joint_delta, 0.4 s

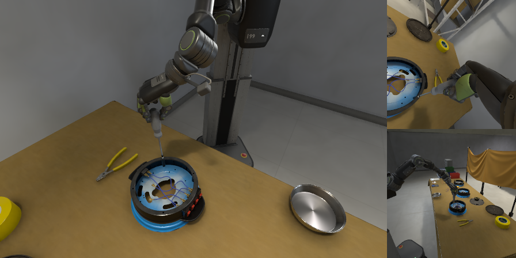R joints 136 20 -13 80 124 57 -82, 482 -455 261, -13 -4 -99, -1 -100 5, 18, tips 17 32 113, 25 65 113, 9 66 114, -12 41 61, -26 46 51. Torso joints 831. Camera 909 -435 579, -73 16 -66, 20 98 2

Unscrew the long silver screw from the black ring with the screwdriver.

R672574398707239117250485t505539479i498481494m497480492r500500500l500500500 T501
